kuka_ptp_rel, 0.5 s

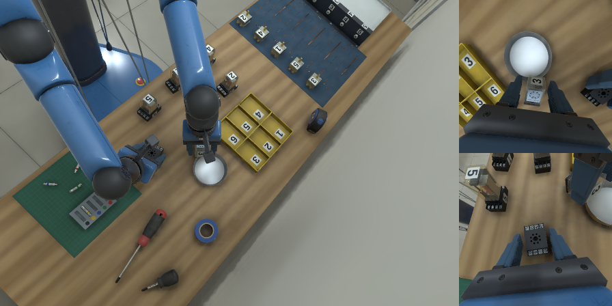R joints 13 24 57 34 -99 63, 524 -194 22, -15 60 -79, 97 24 0, 55. L joints -31 43 35 -5 -69 166, 618 -91 44, 19 -2 -98, -72 -68 -13, 53. Torso joints 736. Camera 727 -365 847, -5 37 -93, 73 65 22

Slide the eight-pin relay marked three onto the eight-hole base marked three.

R: PTP_REL {A1 0.00, A2 -0.03, A3 0.05, A4 0.01, A5 -0.04, A6 0.02}
R: GRIP(13.1)
L: PTP_REL {A1 0.01, A2 0.19, A3 -0.40, A4 -0.01, A5 0.17, A6 0.00}
L: GRIP(14.8)
